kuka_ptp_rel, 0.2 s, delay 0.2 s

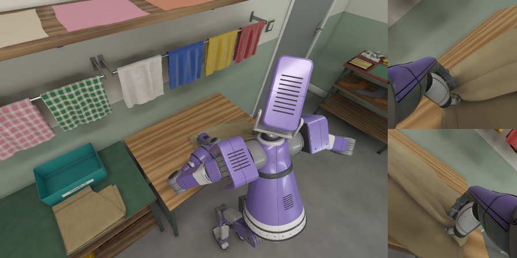R joints -13 63 -1 137 4 -43 56, 362 -267 34, 22 3 -97, 97 11 22, 20, tips 14 29 125, 20 63 125, 4 64 125, -13 64 122. L joints 48 39 -62 129 -10 -87 73, 435 105 35, 23 3 -97, -97 -11 -23, 19, tips 16 -29 125, 21 -63 126, 4 -63 125, -13 -63 122. Torso joints 437. Base. Camera -235 481 1052, 60 -27 -75, -39 -92 2

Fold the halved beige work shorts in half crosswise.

R: PTP_REL {A1 0.53, A2 2.12, A3 -0.26, A4 0.66, A5 3.14, A6 -2.12, A7 -0.05}
R: GRIP(28.7)
R: SET_thumb({thumb_x -0.2, thumb_y -2.3, thumb_z -0.1})
R: SET_index({index_x -0.3, index_y 2.6, index_z 0.4})
R: SET_middle({middle_x 0.0, middle_y 2.2, middle_z -0.2})
R: SET_ring({ring_x 0.0, ring_y 2.5, ring_z 0.0})
L: PTP_REL {A1 0.46, A2 -0.34, A3 0.82, A4 0.43, A5 3.22, A6 -1.95, A7 -1.14}
L: GRIP(27.8)
L: SET_thumb({thumb_x 0.4, thumb_y 2.8, thumb_z -0.5})
L: SET_index({index_x 0.0, index_y -2.9, index_z -0.2})
L: SET_middle({middle_x 0.0, middle_y -2.2, middle_z 0.0})
L: SET_ring({ring_x 0.0, ring_y -2.8, ring_z 0.0})
